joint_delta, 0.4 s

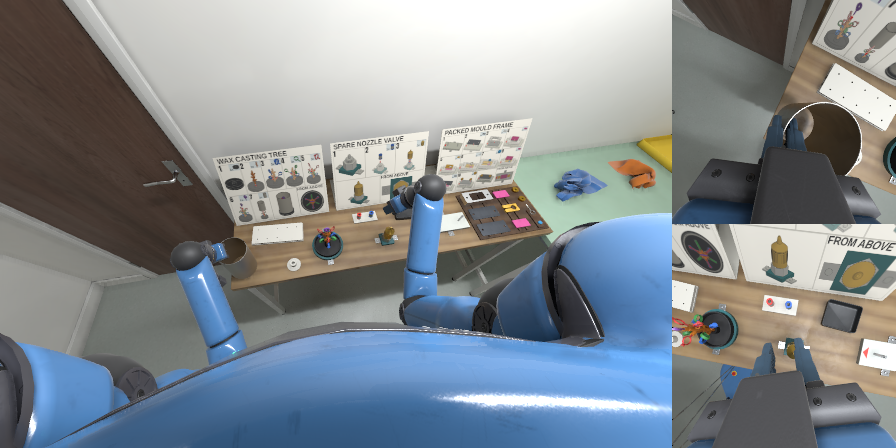R joints 16 6 119 15 -104 -30, 511 -282 218, 39 15 -91, 35 -94 0, 30. L joints 18 -7 121 1 -90 -2, 455 333 157, 40 12 -91, 26 -96 -1, 9. Torso joints 815. Base. Camera 98 -10 875, 50 -9 -86, -17 -99 0

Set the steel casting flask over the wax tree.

R500499500500501500500 L473545628526368470491 B500500500
